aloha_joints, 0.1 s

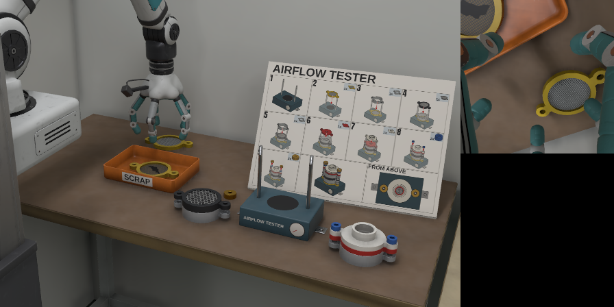R joints 5 43 102 0 35 -11, 590 -51 72, -1 0 -100, 99 10 -1, 109, tips 0 -62 146, 59 -19 147, 37 51 147, -37 51 147, -59 -19 147. Torso joints 736. Camera -783 -767 690, 85 33 -40, 37 -93 2
[0.096, 0.754, 1.778, -0.005, 0.618, -0.195, 0.69, 0.000, -0.062, 0.146, 0.059, -0.019, 0.147, 0.037, 0.051, 0.147, -0.037, 0.051, 0.147, -0.059, -0.019, 0.147, 0.736]

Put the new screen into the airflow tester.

[0.068, 0.856, 1.618, -0.004, 0.668, -0.220, 0.69, 0.000, -0.062, 0.146, 0.059, -0.019, 0.147, 0.037, 0.051, 0.147, -0.036, 0.050, 0.147, -0.059, -0.019, 0.147, 0.736]
